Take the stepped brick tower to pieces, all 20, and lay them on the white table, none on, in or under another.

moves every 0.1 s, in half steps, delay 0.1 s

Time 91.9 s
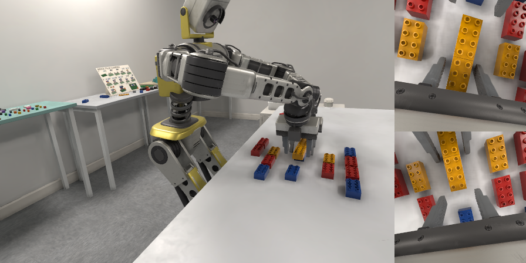C518 R579582430518594530585500448054e509513378 L589592447477588459413500550042e602534541

R514498523 L499500501500500500490
L500500500500500500490
R500500500 L500500500500500500490
hold
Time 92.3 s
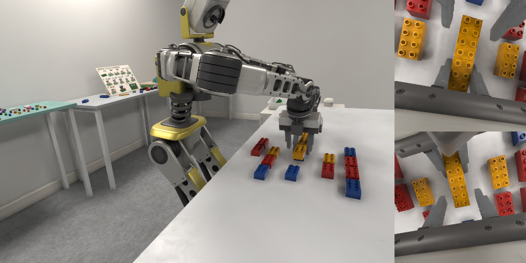C518 R582582436518594529585500448054e514513381 L589592447477588459413500550031e602534541

hold
hold
R500518500
R500534500
R500532500e507506504
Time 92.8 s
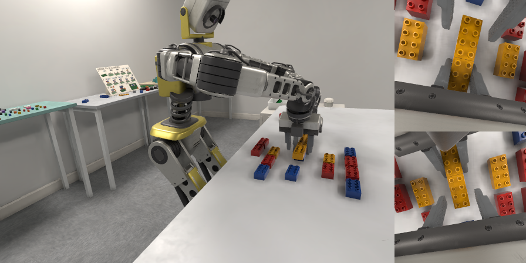C518 R582584436518594529585500448054e514513381 L589592447477588459413500550031e602534541

R500518500e501502501
R500506500e501502501
hold
hold
